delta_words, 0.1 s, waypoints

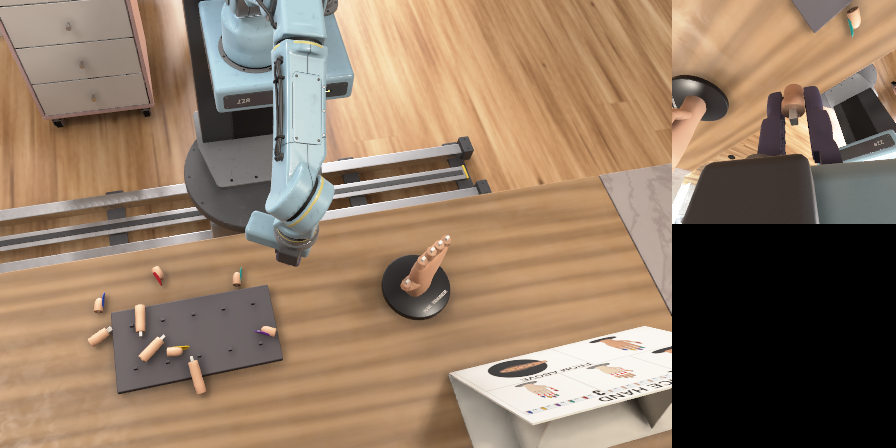R 22 955 475, -1 100 0, -96 -1 28, 16. Base. Camera 1129, 9 87 49, 100 -10 0

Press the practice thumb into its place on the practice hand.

R right 62 up 3 near 15 cw 8 close 16 B500499500
